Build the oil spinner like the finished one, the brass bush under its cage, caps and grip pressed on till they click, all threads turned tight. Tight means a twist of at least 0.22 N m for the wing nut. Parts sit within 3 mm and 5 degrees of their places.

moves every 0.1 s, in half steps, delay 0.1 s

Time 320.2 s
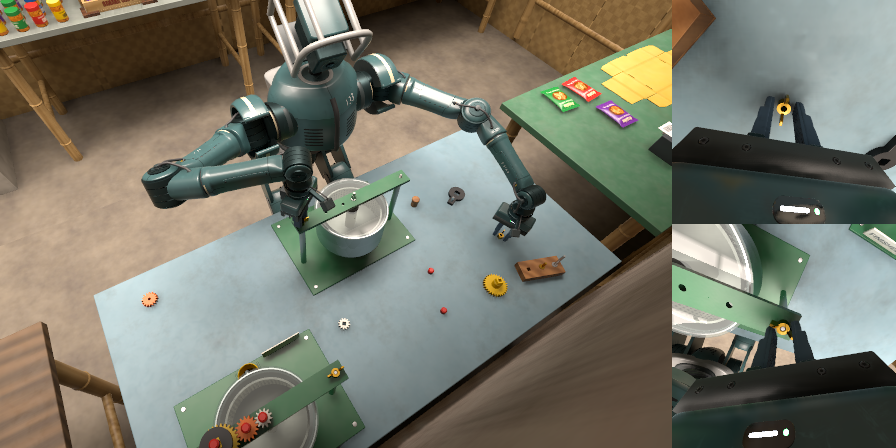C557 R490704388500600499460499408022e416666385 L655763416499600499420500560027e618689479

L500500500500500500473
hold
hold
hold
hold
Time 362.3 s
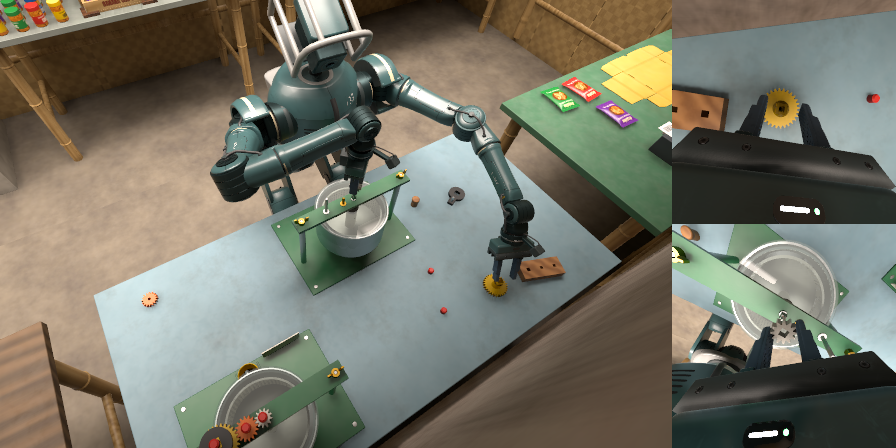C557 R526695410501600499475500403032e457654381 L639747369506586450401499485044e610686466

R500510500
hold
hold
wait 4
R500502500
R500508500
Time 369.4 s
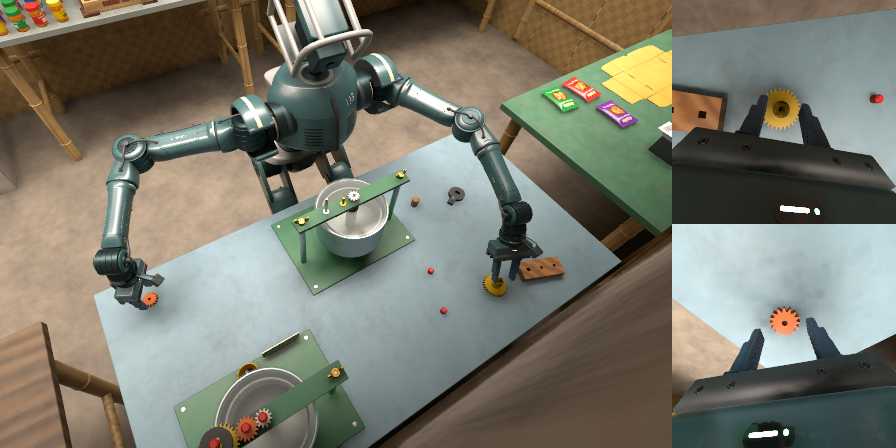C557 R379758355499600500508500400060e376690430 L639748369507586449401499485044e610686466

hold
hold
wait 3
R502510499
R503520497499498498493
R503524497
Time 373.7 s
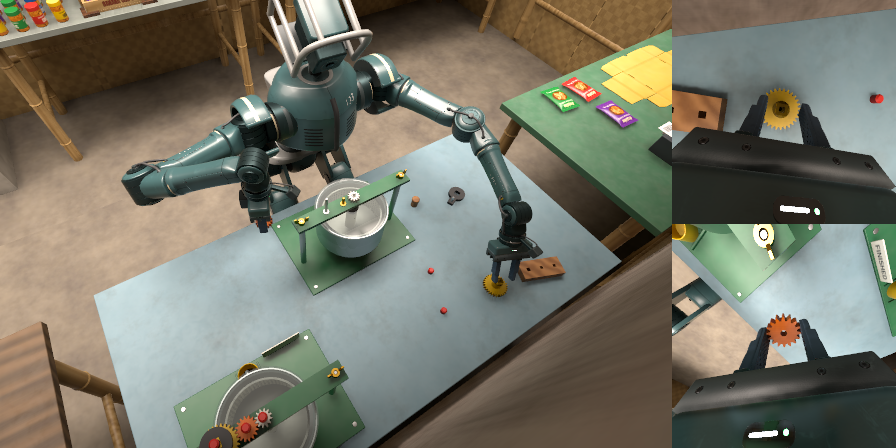C557 R469703387499600499512499401043e397679396 L639748369507586449401499485044e610686466

R612450541e607432448
R609450540502498499500e605424467
R607450540e601418485
R603454538e599428495
R596466536500498497500e596450498
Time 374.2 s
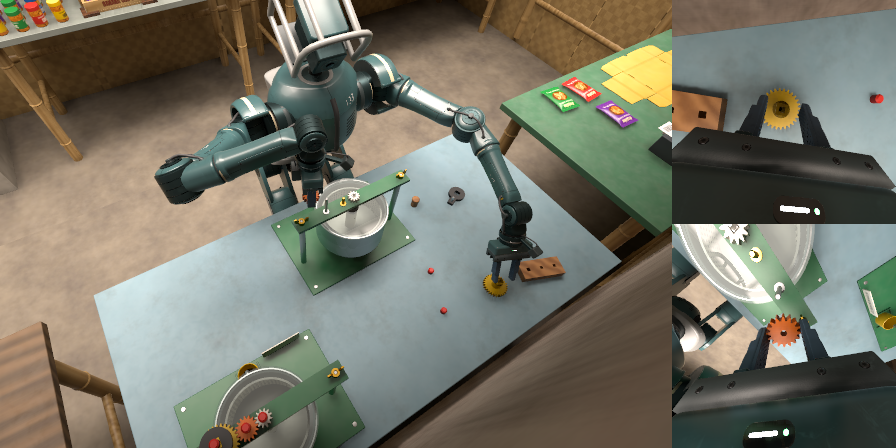C557 R499689399499600499513499401043e426659383 L639747369507586449401499485044e610686466

R585484532e585468501
R564514523
R544538516
R523548507
R508544504
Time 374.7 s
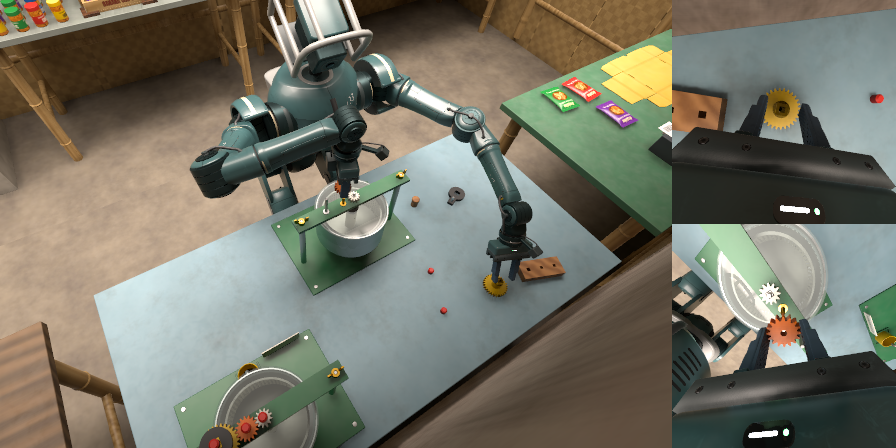C557 R517691406500600500514499401043e447652382 L639748369507586449401499485044e610686466

R501532502
R500520500
R500510500
hold
hold
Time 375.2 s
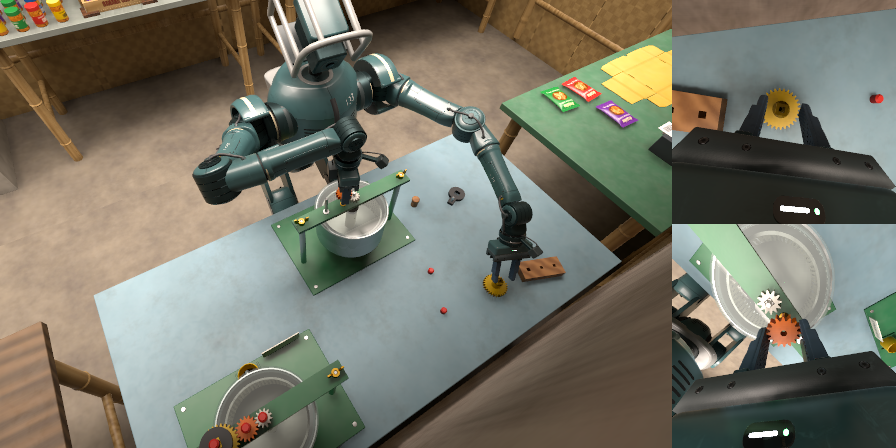C557 R518698406501600500514499401043e448655381 L639748369507586449401499485044e610686466

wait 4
R500502500
R500506497498498501500
R500510497
R500512500500498500500
R500512500500498500500
R500512500
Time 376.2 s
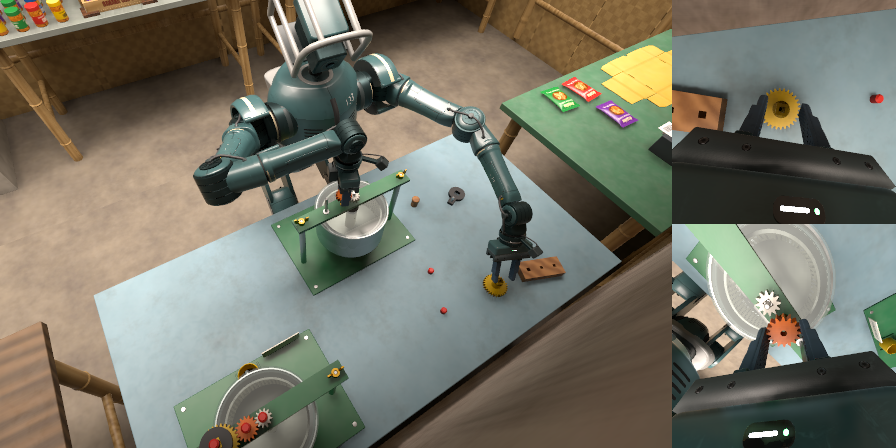C557 R518700406500600499516499401043e448656380 L639748369507586449401499485044e610686466

R500510500
R500510500
R500510500
R500512500
R500512500
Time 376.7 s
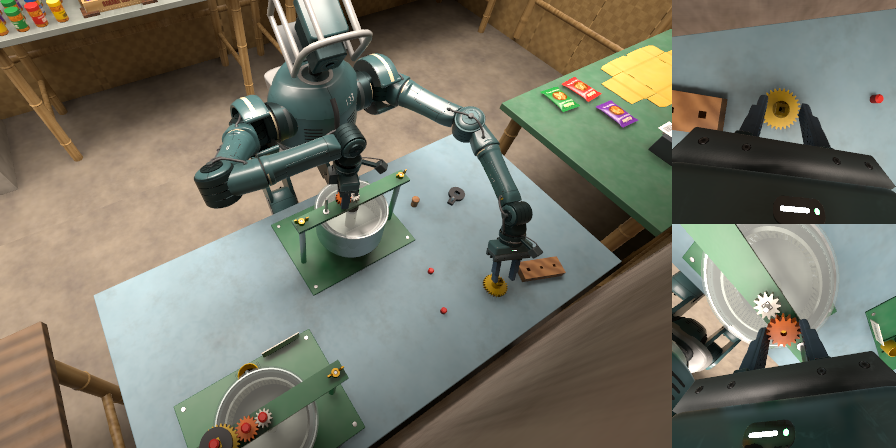C557 R518703405500600499516499401043e448658380 L639748369507586449401499485044e610686466

R500512500
R500510500
R499510498
R499512498
R500510500
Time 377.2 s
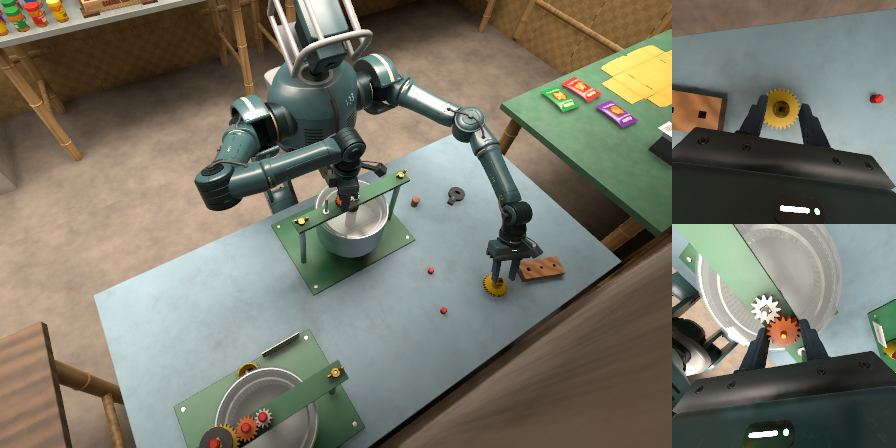C557 R518706405500600499516499401043e448659379 L639748369507586449401499485044e610686466

hold
hold
R500500500
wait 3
R500500500500500500512
hold
hold
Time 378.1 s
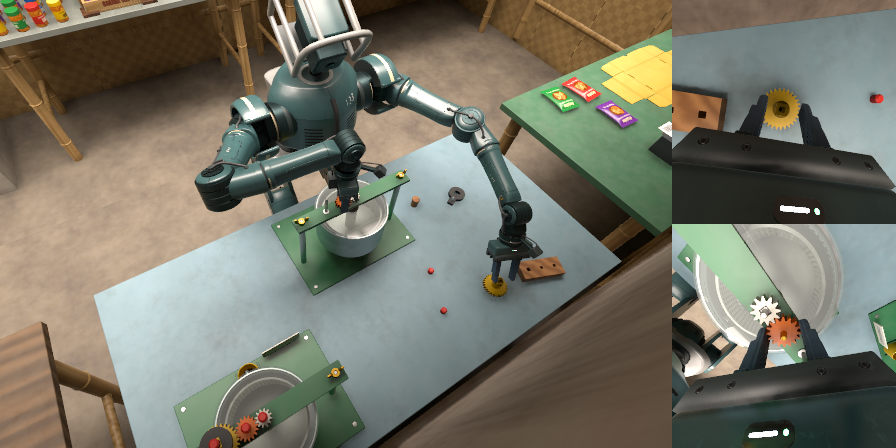C557 R518707405500600499516499401044e448659379 L639748369507586449401499485044e610686466

hold
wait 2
L500508500501498502500
L500518503501498502496
L498528501
L501532502502500499497
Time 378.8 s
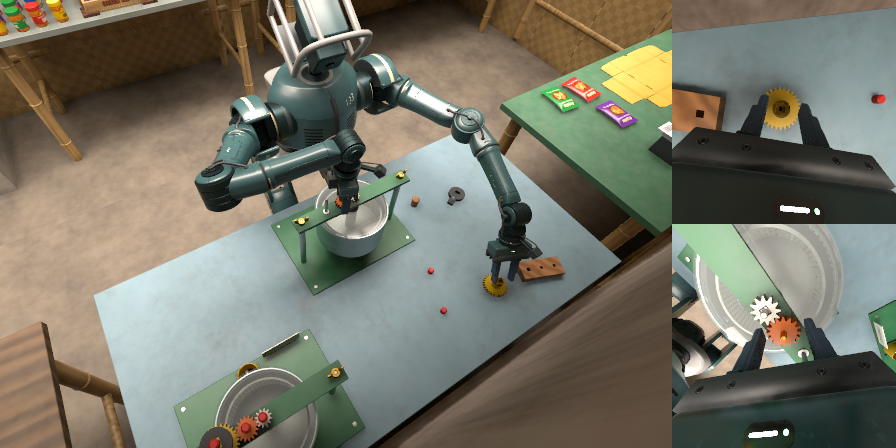C557 R518707405500600499516499401055e448659379 L639749369507586450401499484040e610687466

L500534500
L500530500
L500522500
L500510500
L500504500
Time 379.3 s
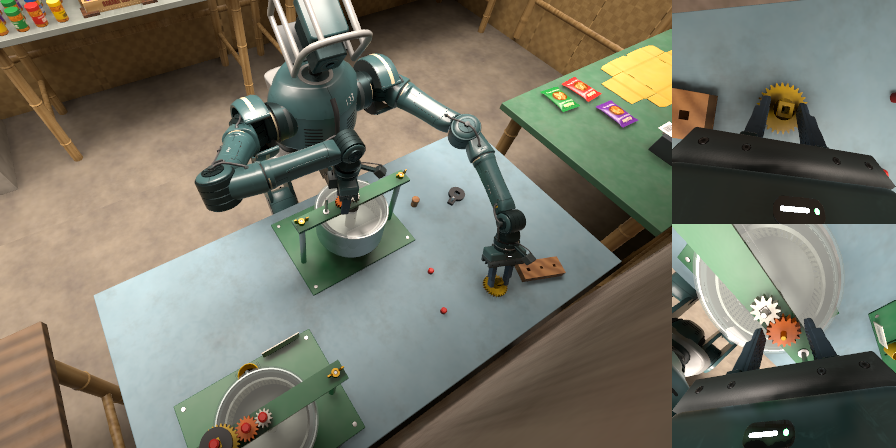C557 R518707405500600499516499401055e448659379 L639757369507587450401499484037e609692464

L500502500
hold
L500500500500500500463
hold
hold
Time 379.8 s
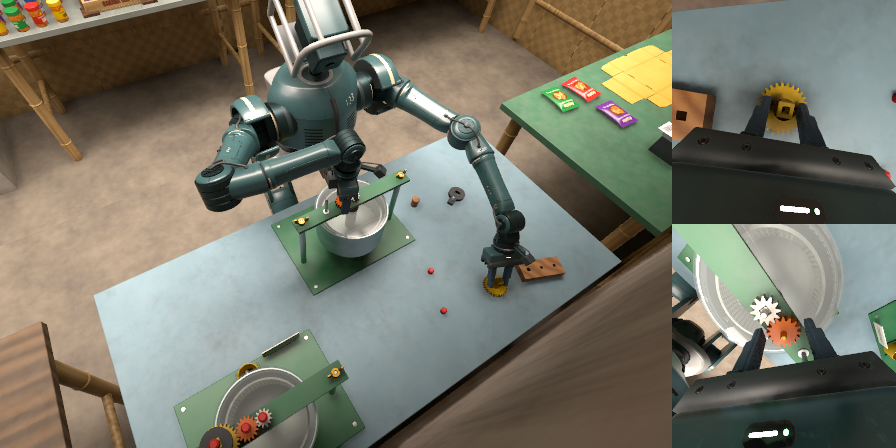C557 R518707405500600499516499401055e448659379 L639758369507587450401499484032e609692464

hold
hold
hold
R500480500 L498478501
R497458497 L491454502500502500500
R487430490 L464432506498510501500
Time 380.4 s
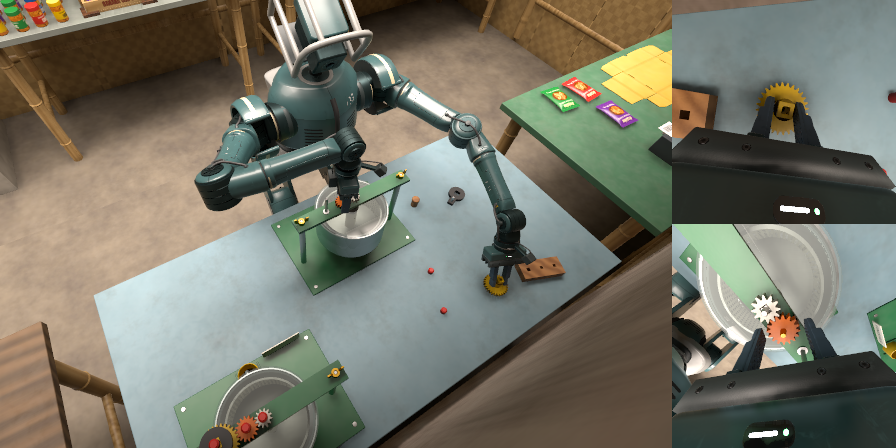C557 R518704405500600499516499401055e448659379 L639755369507587450401499485027e609691465

R473414476 L432424511498518501500
R447434453 L406424517500524500500
R424470431e413498513 L393432520500526500500
R412494419e403510516 L385436520501528502500
R409502419e409528514 L385436523501528502500
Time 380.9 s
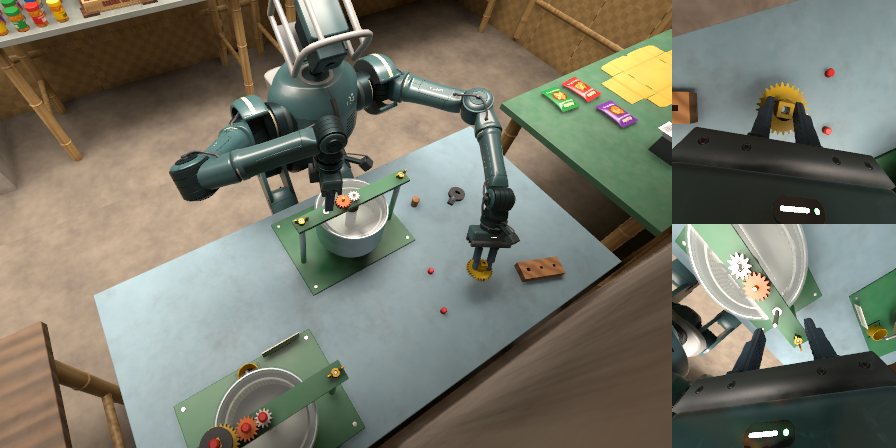C557 R504689393500600499516499401055e435655382 L617736373498586449400499504027e615676474

R411508418e415528519 L387436522500528500500
R411512418e422526524 L387436519500530500500
R409510419e434532523 L385434520501530502500
R410510416e442536521 L385436520501528502500
R410510416e454532519 L387436522501528502500
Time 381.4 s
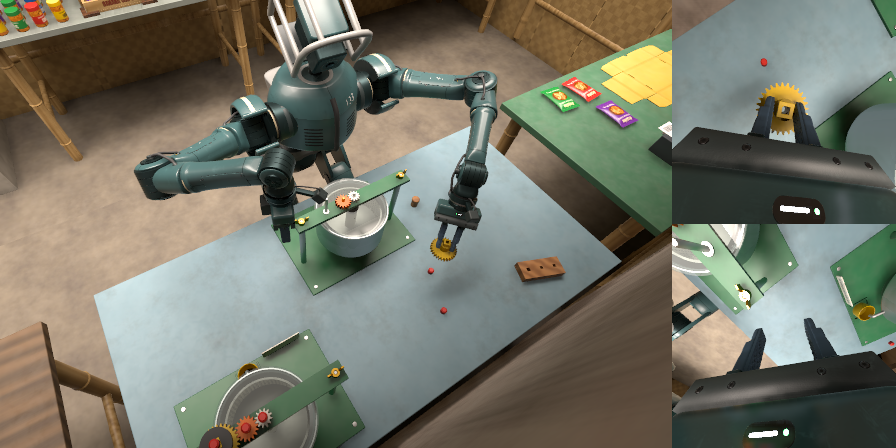C557 R479691370500600499516499401055e412663388 L585718380484587453405499531027e614665478

R411510418e463528517 L388436521500528500500e480462491
R410508416e470522514 L387434522498528501500e475462484
R411510418 L389436522501528502500e474466480
R411510415 L389438522501530502500e470470475
R411508415 L388438521500528500500e466470474
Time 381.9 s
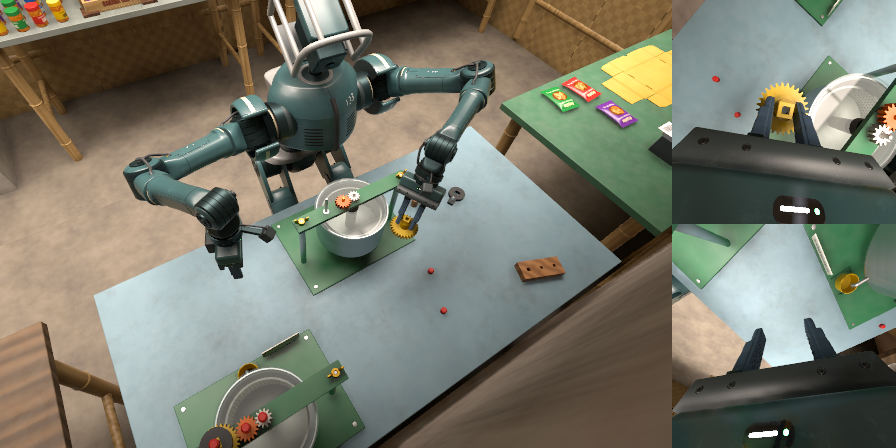C557 R453693348500600499516499401055e402670393 L554701386472587459416499555027e608655475

R412508416 L389438522500528500500e459468471
R412508416 L389436522500528500500
R418508420 L397440521498526501500
R427508428 L405444520500524503500
R446506446 L413450516501522502500
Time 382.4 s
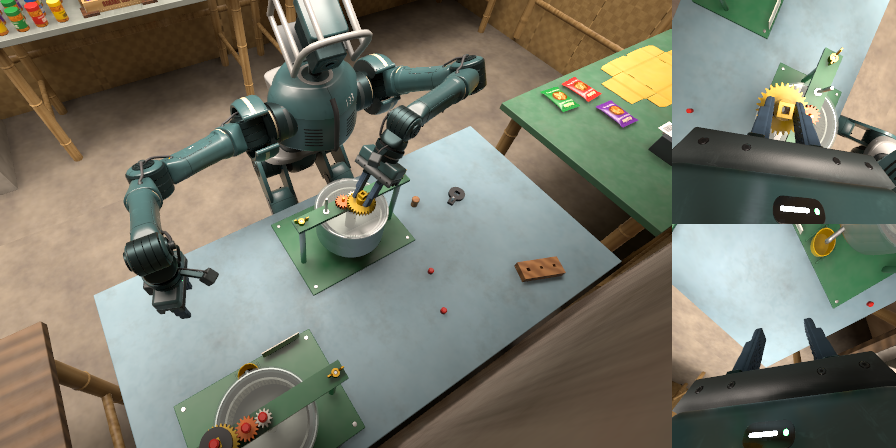C557 R429695326500600500516500401055e404671391 L524684393462587467434499575027e597646467

R466504464 L422460514500520500500
R484500480 L432480514498516501500
L446502513498514501500
L466524509500510500500
R502500499 L484536503
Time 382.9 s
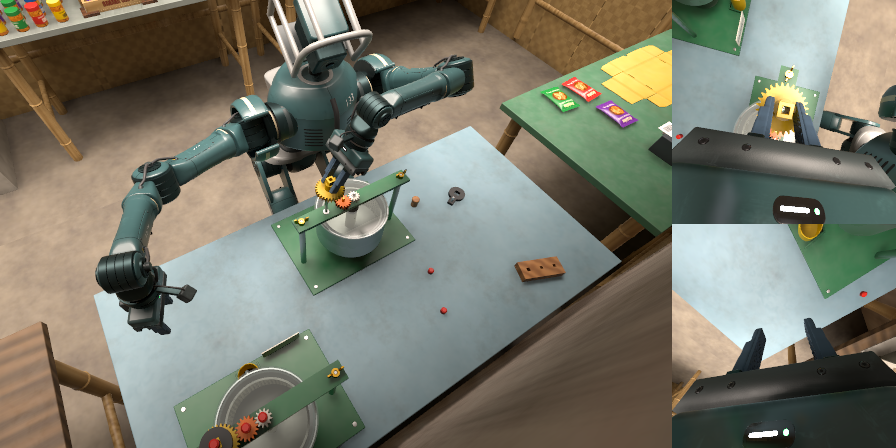C557 R422696319499600499516499401055e408669389 L505679397457587474447499585027e586643460

L496532501
L500522500
hold
L500502500
hold
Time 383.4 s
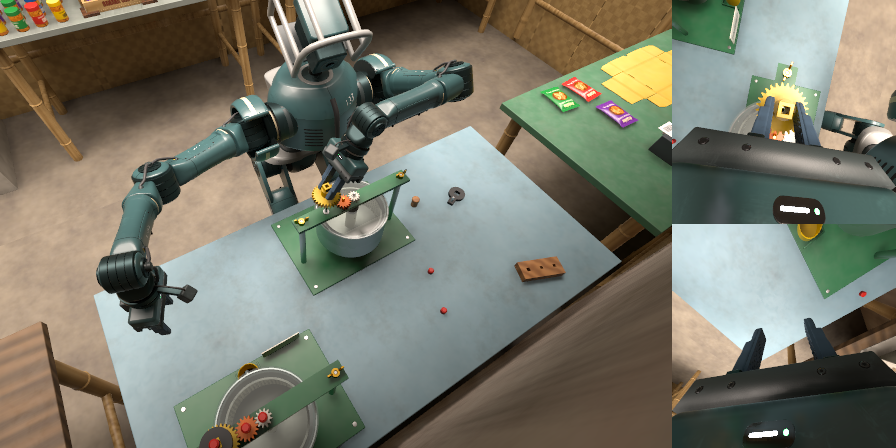C557 R422696319499600499516499401055e408669389 L504685398457587475448499585027e586645459

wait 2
L501502502
L500506503
L500510503500502500500
L501510504
L503510503
L501510502
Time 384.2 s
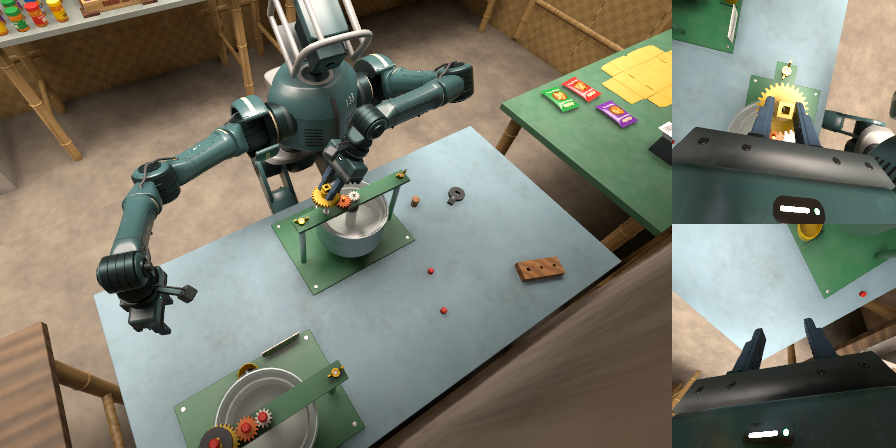C557 R422696319499600499516499401055e408669389 L504687398457587475448499586027e587646459

L500512500
L500512500
L500512500
L500510500
L500510500
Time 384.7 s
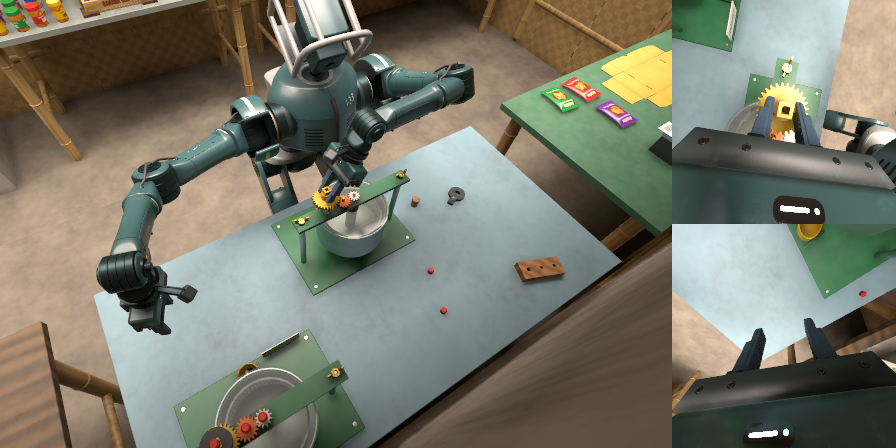C557 R422696319499600499516499401055e408669389 L504690398457587475448499586027e587647458

L500510500
L500510500e498498501
L500510500e498496501
L500510500
L500512500
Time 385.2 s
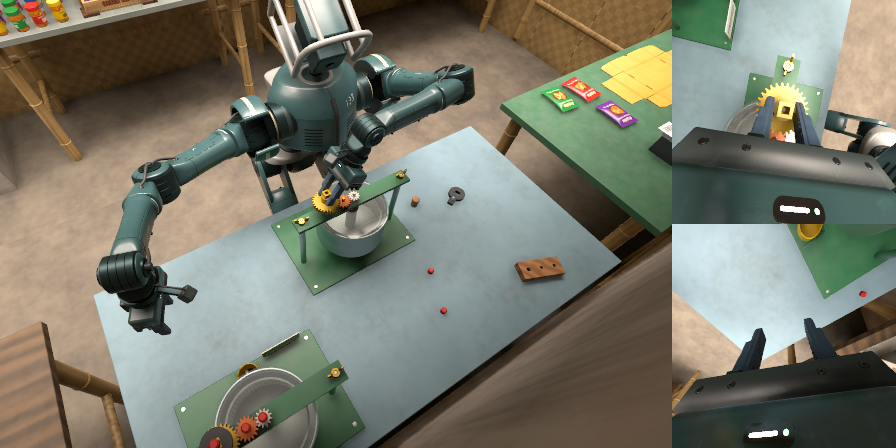C557 R422696319499600499516499401055e408669389 L504693398457587475448499586027e588647458

L500512500
L500510500
L500510500
L500510500
L500510500
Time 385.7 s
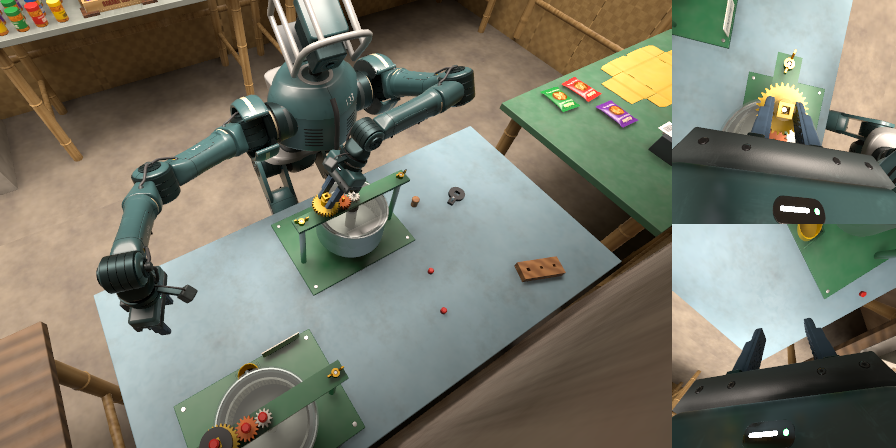C557 R422696319499600499516499401055e408669389 L504696398457587475448499586027e588648458

L500510500
L500512500
L500512500
L500510500
L500510500
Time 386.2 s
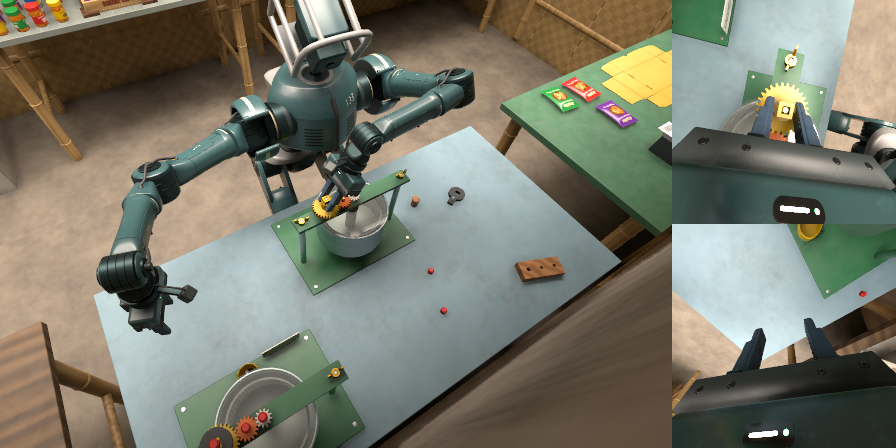C557 R422696319499600499516499401055e408669389 L504699398457587475448499586027e588649457

L501514502
L501518502
L501522502
L502500499500500500500
L503498500
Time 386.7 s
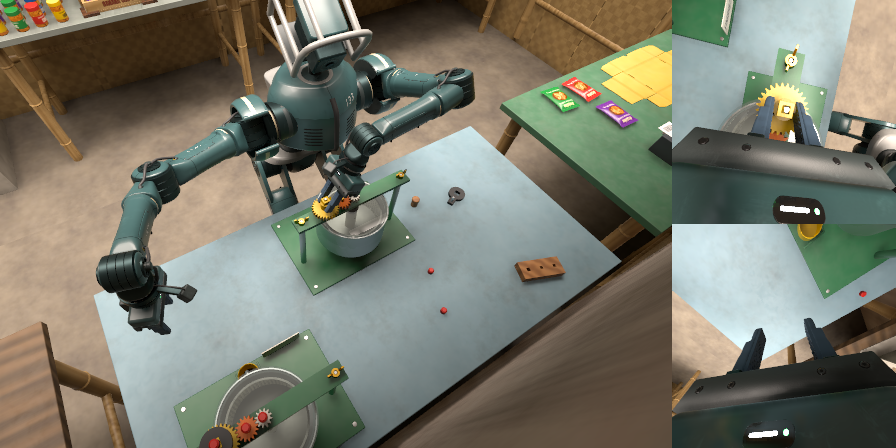C557 R422696319499600499516499401055e408669389 L504700398457587474448500585027e588649457

hold
hold
hold
hold
hold
L501498502502500499500
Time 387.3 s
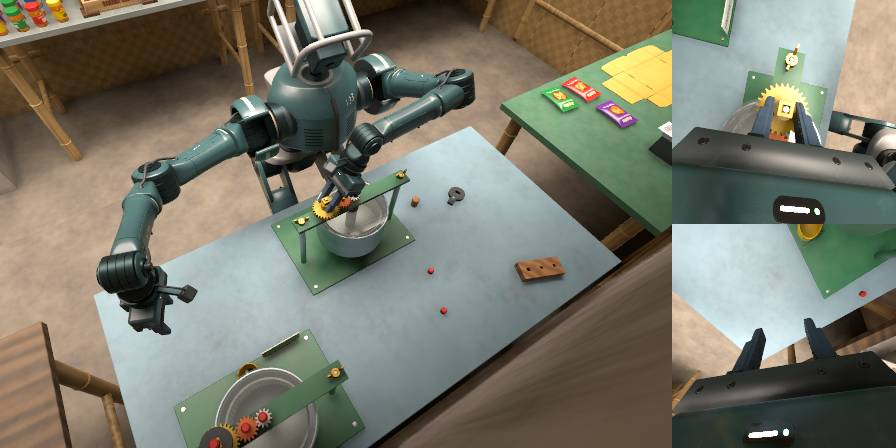C557 R422696319499600499516499401055e408669389 L504700398457587474448500586027e589650457

L501500502
L501504502
L501510502
L501512502
L500512500
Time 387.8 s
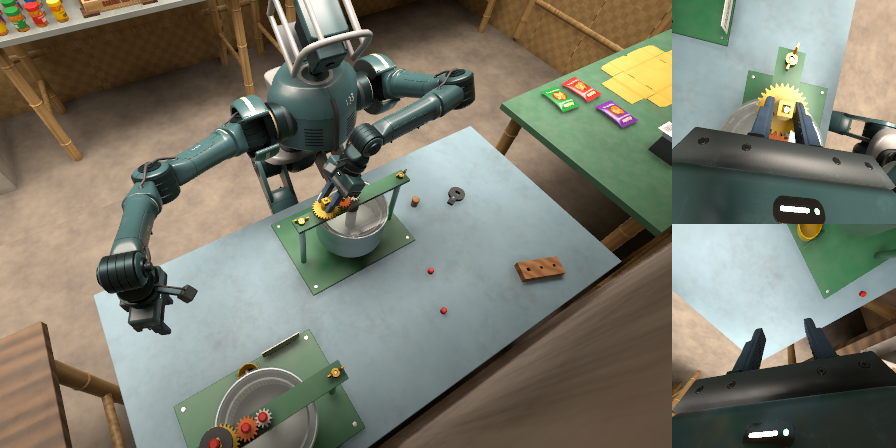C557 R422696319499600499516499401055e408669389 L504701398457587474448500585027e589650457

hold
hold
L500504500500500500512
hold
hold
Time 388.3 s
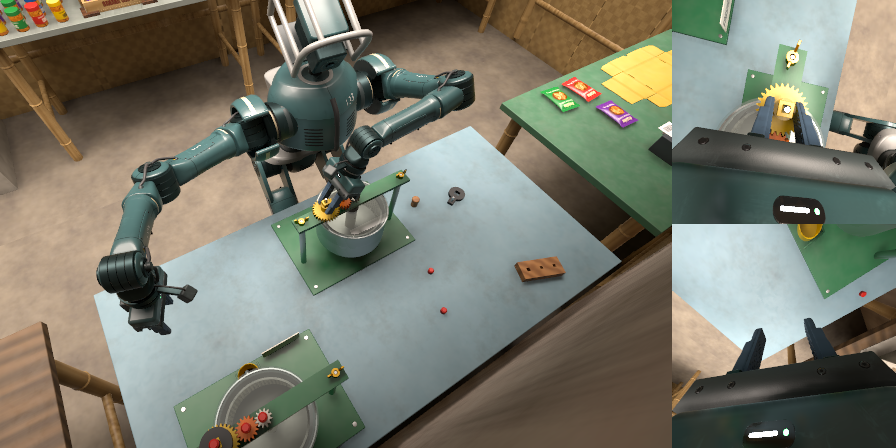C557 R422696319499600499516499401055e408669389 L504702398457587474448500585029e589650457

L500502500
hold
hold
L500482500
L502456499
L511426494500498500500
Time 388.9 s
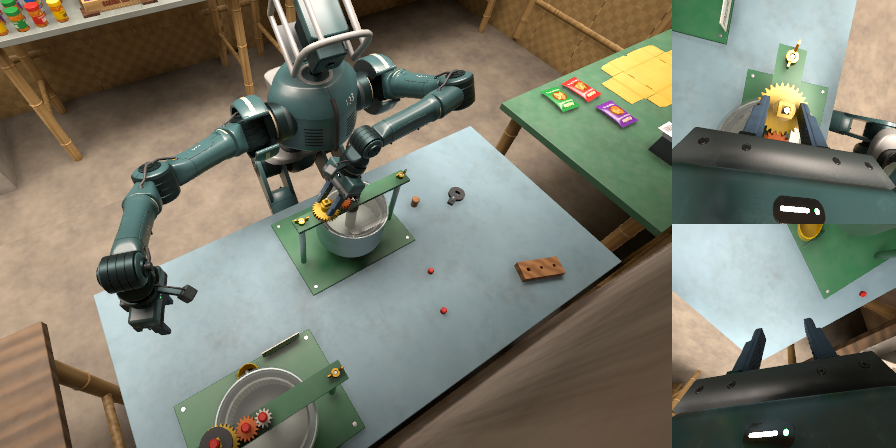C557 R422696319499600499516499401055e408669389 L504701398457587475448500585039e589650457

L524416486500492500500
L556458468500484500500
L585514452501476502500
L601546444501472502500e537522514
L601556444500472500497
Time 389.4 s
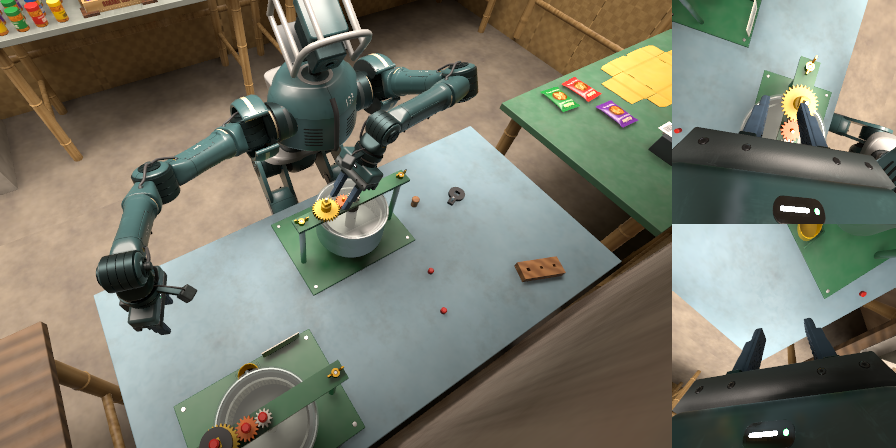C557 R422696319499600499516499401055e408669389 L516689391460587470439499579039e592648461

L597556448499472498497
L597556448499472498500
L598556447500474500500
L600556445500472500500
L598556447499472498500
